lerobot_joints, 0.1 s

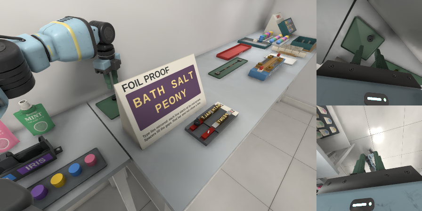R joints 117 82 -58 127 107 -111 78, 361 -382 985, 0 2 -100, -49 -87 -1, 26. L joints 132 37 -105 47 102 -89 98, 662 417 897, -1 1 -100, 100 0 -1, 34. Torso joints 332. Base. Head 21 40. Camera 217 31 1242, 71 27 -65, 36 -93 0
{"right_j1.pos": 116.5, "right_j2.pos": 81.8, "right_j3.pos": -57.9, "right_j4.pos": 127.1, "right_j5.pos": 106.7, "right_j6.pos": -110.7, "right_j7.pos": 78.0, "right_grip.pos": 24, "left_j1.pos": 132.2, "left_j2.pos": 37.4, "left_j3.pos": -105.3, "left_j4.pos": 46.9, "left_j5.pos": 101.9, "left_j6.pos": -89.5, "left_j7.pos": 98.3, "left_grip.pos": 31, "t1.pos": 332.0, "forward.pos": 0.0, "left.pos": 0.0, "turn_left.pos": 0.0, "pan.pos": 21.0, "tilt.pos": 40.4}

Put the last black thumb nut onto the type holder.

{"right_j1.pos": 116.5, "right_j2.pos": 81.8, "right_j3.pos": -57.9, "right_j4.pos": 127.1, "right_j5.pos": 106.7, "right_j6.pos": -110.7, "right_j7.pos": 78.0, "right_grip.pos": 24, "left_j1.pos": 128.5, "left_j2.pos": 37.4, "left_j3.pos": -104.7, "left_j4.pos": 44.9, "left_j5.pos": 101.1, "left_j6.pos": -86.6, "left_j7.pos": 101.6, "left_grip.pos": 31, "t1.pos": 332.0, "forward.pos": 0.0, "left.pos": 0.0, "turn_left.pos": 0.0, "pan.pos": 21.0, "tilt.pos": 40.4}
